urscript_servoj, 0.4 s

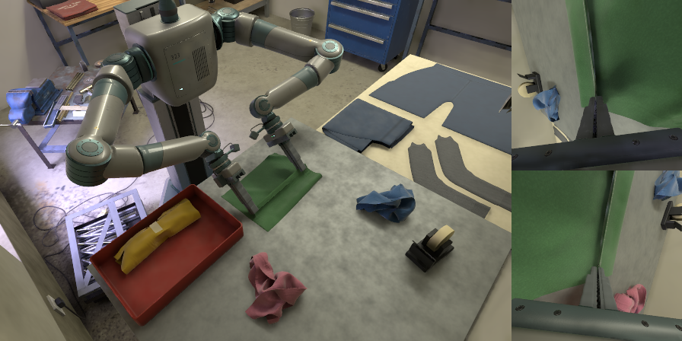R joints 94 43 -117 128 -152 71 11, 637 -190 20, 71 4 -71, 70 4 71, 2. L joints 83 23 -102 122 -147 93 16, 632 57 23, 71 4 -70, -70 -4 -71, 3. Torso joints 659. Base. Camera 1126 -593 887, -51 45 -73, 70 71 -5
servoj([1.6323, 0.7514, -2.0367, 2.2407, -2.6501, 1.2458, 0.1919]) # right
rq_move(251) # right
servoj([1.4488, 0.4095, -1.7807, 2.1264, -2.5725, 1.6190, 0.2799]) # left
rq_move(250) # left
set_torso([0.659])
set_base([0.000, 0.000, 0.0000])

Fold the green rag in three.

servoj([1.6385, 0.7493, -2.0450, 2.2403, -2.6511, 1.2420, 0.1973]) # right
rq_move(255) # right
servoj([1.4460, 0.4087, -1.7819, 2.1227, -2.5727, 1.6171, 0.2794]) # left
rq_move(255) # left
set_base([0.000, 0.000, 0.0001])
